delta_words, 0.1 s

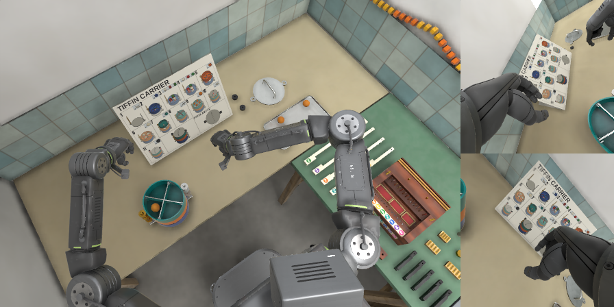R -38 1026 429, -1 100 1, -67 -1 74, 23, tips 13 15 105, 13 64 105, 5 37 62, -8 34 55, -18 32 50. L -317 895 349, 0 100 0, -19 0 -98, 24, tips 13 -21 104, 17 -57 105, 4 -58 105, -10 -58 102, -23 -60 92. Base. Camera 2026, 0 93 37, 100 0 0

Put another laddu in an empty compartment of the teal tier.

R right 57 up 3 away 47 ccw 3 tipright 1 open 1t500501500i500500500m500500500r500500499l500500500 L right 0 tipaway 0 open 1t500500500m500500500r500500500l500501500 B500500500
